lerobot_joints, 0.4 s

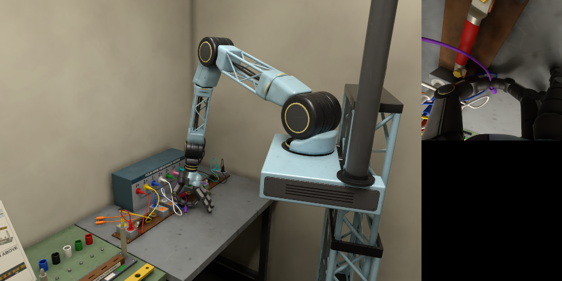R joints 37 67 3 103 32 13 105, 582 -297 21, 9 15 -98, -99 -12 -11, 0, tips 0 -13 158, 30 120 161, 0 7 161, -30 118 163. Torso joints 741. Base. Camera 78 1042 832, 26 -91 -32, -96 -28 1
{"j1.pos": 37.1, "j2.pos": 66.9, "j3.pos": 3.3, "j4.pos": 102.7, "j5.pos": 31.8, "j6.pos": 13.5, "j7.pos": 105.4, "grip.pos": 0, "thumb_x.pos": 0.0, "thumb_y.pos": -13.0, "thumb_z.pos": 158.1, "index_x.pos": 30.3, "index_y.pos": 119.7, "index_z.pos": 160.9, "middle_x.pos": 0.0, "middle_y.pos": 7.3, "middle_z.pos": 160.6, "ring_x.pos": -30.3, "ring_y.pos": 117.6, "ring_z.pos": 162.8, "t1.pos": 741.4, "forward.pos": 0.0, "left.pos": 0.0, "turn_left.pos": 0.0}

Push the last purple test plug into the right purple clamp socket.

{"j1.pos": 36.6, "j2.pos": 65.3, "j3.pos": 2.9, "j4.pos": 103.7, "j5.pos": 32.0, "j6.pos": 14.2, "j7.pos": 105.7, "grip.pos": 0, "thumb_x.pos": 0.0, "thumb_y.pos": -9.9, "thumb_z.pos": 156.0, "index_x.pos": 30.3, "index_y.pos": 107.4, "index_z.pos": 169.2, "middle_x.pos": 0.0, "middle_y.pos": 1.2, "middle_z.pos": 157.6, "ring_x.pos": -30.3, "ring_y.pos": 105.7, "ring_z.pos": 170.7, "t1.pos": 741.4, "forward.pos": 0.0, "left.pos": 0.0, "turn_left.pos": 0.0}
